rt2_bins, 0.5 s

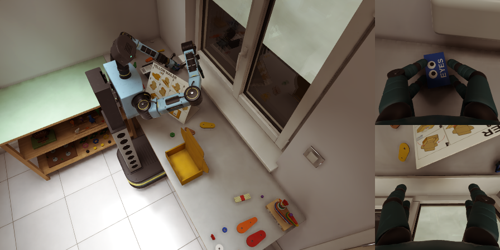R 492 -67 1112, 26 0 -97, 0 100 0, 112, tips 18 -66 132, 19 66 131, -19 67 131, -19 -66 131. L 569 377 777, 66 7 -75, 11 -99 0, 36, tips 19 26 131, 19 -26 131, -19 -28 132, -19 31 132. Base. Camera -123 -1056 2197, 27 49 -83, 87 -49 0

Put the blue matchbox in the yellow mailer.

0 128 128 128 128 128 128 0 128 128 128 128 128 128 128 128 128 128 128 128 104 166 126 124 163 127 172 128 128 128 128 128 128 128 131 127 128 125 127 128 128 128
